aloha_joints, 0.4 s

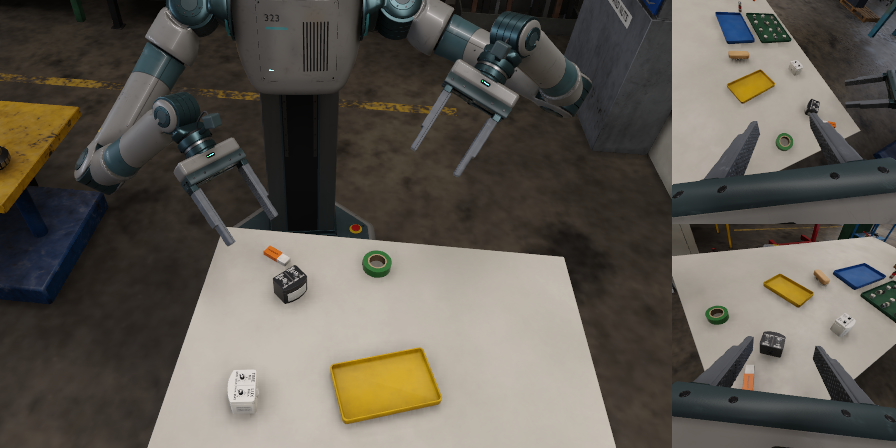R joints 38 34 -30 136 -132 85 19, 583 -97 148, 59 53 -61, 68 -73 3, 96. L joints 53 61 -21 130 -92 81 39, 552 255 285, 52 -54 -66, -44 -83 33, 80. Torso joints 658. Camera 1311 9 888, -70 6 -71, 6 100 3
[0.928, 1.066, -0.364, 2.271, -1.607, 1.412, 0.675, 0.63, 0.663, 0.587, -0.525, 2.369, -2.312, 1.487, 0.335, 0.75, 0.658]

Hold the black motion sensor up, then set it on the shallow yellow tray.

[0.988, 0.980, -0.432, 2.214, -1.658, 1.459, 0.805, 0.63, 0.571, 0.475, -0.631, 2.295, -2.556, 1.447, 0.369, 0.75, 0.658]
